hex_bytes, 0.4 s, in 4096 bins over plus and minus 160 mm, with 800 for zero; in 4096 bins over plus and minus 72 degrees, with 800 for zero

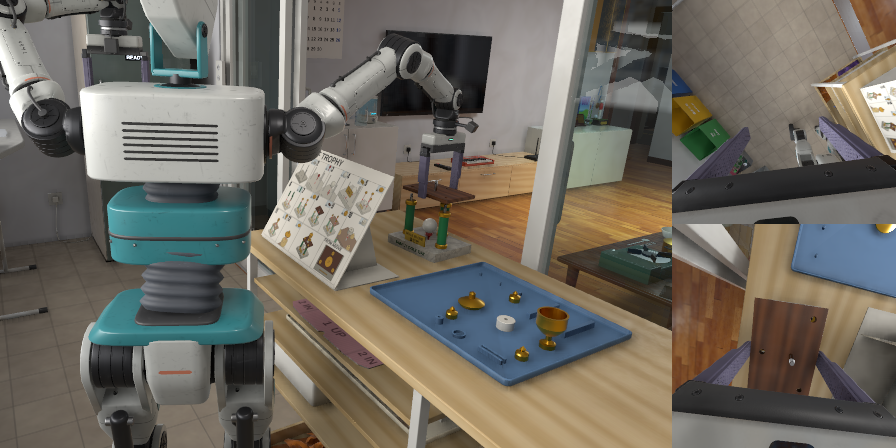R 310 398 1538, 0 100 0, -81 0 -59, 116. L -570 185 1515, 0 100 0, 99 0 11, 128. Base. Camera 567, 1 32 95, 100 -5 0

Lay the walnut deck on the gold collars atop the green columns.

8028118798007FF7F2249800800800800800800000800800800
